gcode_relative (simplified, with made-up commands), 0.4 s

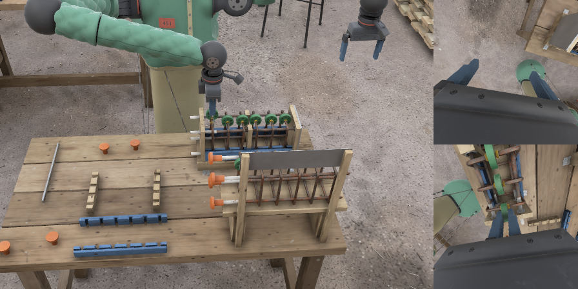R 657 84 217, 0 0 -100, 100 -6 0, 11. L 555 606 329, 0 0 -100, 0 -100 0, 110. Base. Camera 1837 -66 1154, -73 10 -68, 13 99 2

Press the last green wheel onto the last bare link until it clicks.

T1 G91 G1 X-1.3 Y-0.7 Z-7.4 A0.0 B0.0 C0.0 S0.3
